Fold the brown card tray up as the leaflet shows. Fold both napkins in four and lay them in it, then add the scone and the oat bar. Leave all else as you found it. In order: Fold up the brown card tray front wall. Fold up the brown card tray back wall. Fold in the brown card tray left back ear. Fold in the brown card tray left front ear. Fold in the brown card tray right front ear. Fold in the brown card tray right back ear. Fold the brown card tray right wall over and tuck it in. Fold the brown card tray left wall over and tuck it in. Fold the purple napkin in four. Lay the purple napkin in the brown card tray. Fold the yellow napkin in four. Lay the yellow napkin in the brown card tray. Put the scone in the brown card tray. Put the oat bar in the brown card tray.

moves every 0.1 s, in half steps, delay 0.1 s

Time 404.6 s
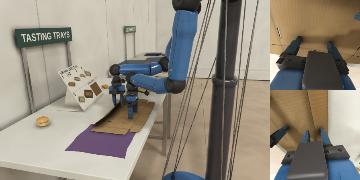C517 R471625588505600499404505526038e547560595 L495632562500600500527500596094e547568502

R473488508
R465488510
R461492511
R461494511
R463496510
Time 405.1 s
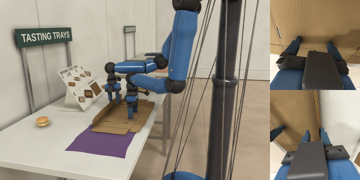C517 R463622590506600499404507526038e538555595 L495632562500600500527500596094e547568502

R469496509
R481498506
hold
hold
hold
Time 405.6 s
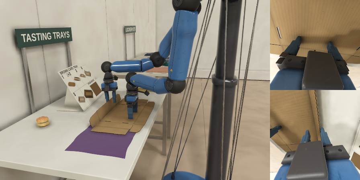C517 R459621591506600499404507526038e534553596 L495632562500600500527500596094e547568502

hold
R483504506
R469508509
R465512510
R467514509
R479508507
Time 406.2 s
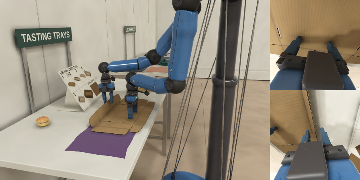C517 R453623593507600498404507526038e527547596 L495632562500600500527500596094e547568502

hold
hold
R496504501
hold
R504500499
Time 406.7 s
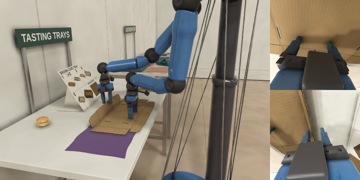C517 R453623593506600499404507526038e526547596 L495632562500600500527500596094e547568502

R521492495
R533488491
R533490491
R531496491
R531502493
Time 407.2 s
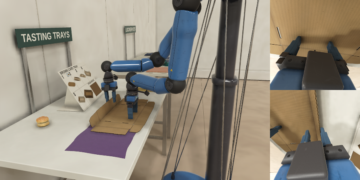C517 R461620591506600499404506526038e536554596 L495632562500600500527500596094e547568502

R531506493
R531508491
R531514491
R529518492
R527522492
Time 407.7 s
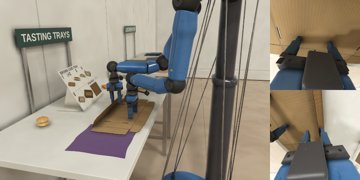C517 R470621589506600499404506526038e546559595 L495632562500600500527500596094e547568502

R523528495
R520532496
R518534496
R516540497
R516546497
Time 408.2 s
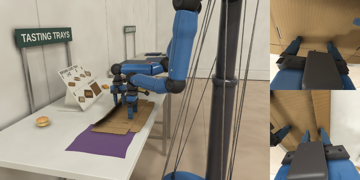C517 R474625588503600499404503526038e550561595 L495632562500600500527500596094e547567503

R516548497
hold
R512542497
hold
hold
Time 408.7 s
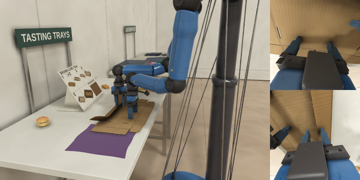C517 R475626587502600499404502526038e552562595 L495632562499600500527500596094e547568503

hold
hold
hold
hold
hold
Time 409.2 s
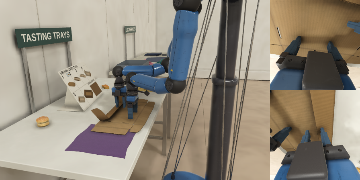C517 R476628587504600499404504526038e552562595 L495632562500600500527500596094e547568502

hold
hold
hold
hold
R494502501
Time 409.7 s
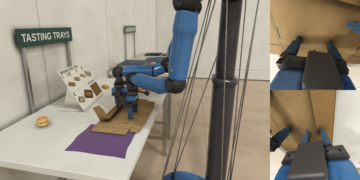C517 R476628587504600499404505526038e551562595 L495632562500600500527500596094e547568502

R487484505
R479476507
R475476508
R467480509
R461484511
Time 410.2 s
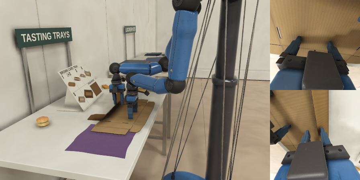C517 R471622588506600499404506526038e548560595 L495632562500600500527500596094e547568502

R457490511
R456496512
R456500512
R459502511
R473504508
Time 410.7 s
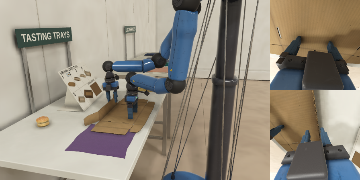C517 R460620591507600498404507526038e535553596 L495632562500600500527500596094e547568502

hold
hold
hold
R498510500501500504496 L498516498
R498518500501500506500 L498508498
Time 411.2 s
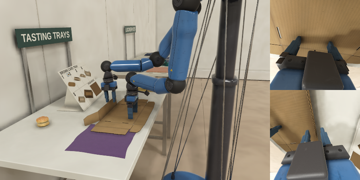C517 R459621592505600499404505526038e535553596 L495632562500600500527500596094e547568502

R500520500502500508500 L498498498
R500516500502500508496 L498488498
R502510500501500506500 L500480500
R502502498500500502496 L502480500500500500500
L502488500
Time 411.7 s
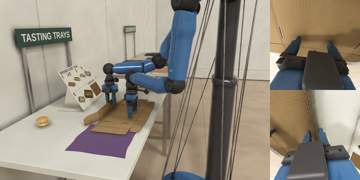C517 R459624592500600500403500526026e538555596 L495629562500600501527499596094e547568502

R502500500500500500496 L500496500
hold
R500502500500500500496
hold
R500500500500500500496
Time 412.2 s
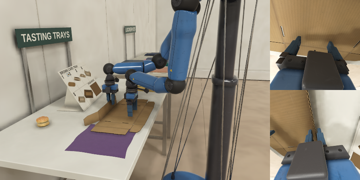C517 R459624592500600500403500526018e538555595 L495628562500600500527500596094e547568502

hold
R500500500500500500496
R502500500
R506498499500500500497
hold
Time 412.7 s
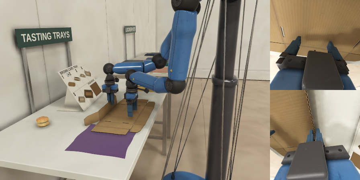C517 R459624592500600500403500526006e539556595 L495628562500600500527500596094e547568502

R502500500500500500497
hold
hold
R498500500500500502506 B498498500
B492493500
B483485500
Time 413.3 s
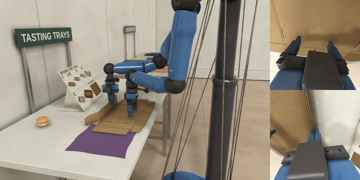C517 R460624592500600500404500526005e541556596 L495629563500600501527499596094e549568503

B475478500
B470473500
R511498504 B466469499
B465468499
B467470500
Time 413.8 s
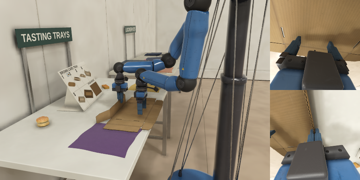C517 R480624601500600500404500527006e561556606 L515628572500600500527500596094e569568512

B471474500
R495502497 B476479500
B484486500
R498502498500498498506 B493494500
hold
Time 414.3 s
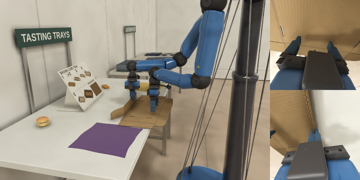C517 R495623608499600500404499527003e574556612 L530628579500600500527500596094e582568518

hold
hold
hold
hold
hold
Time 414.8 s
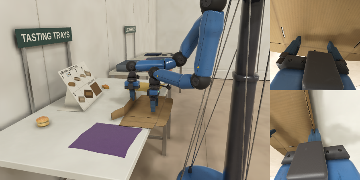C517 R495623608500600500403500526002e574556612 L530629579500600501527499596094e582568518

R502502500500500500506
hold
hold
hold
R500502500
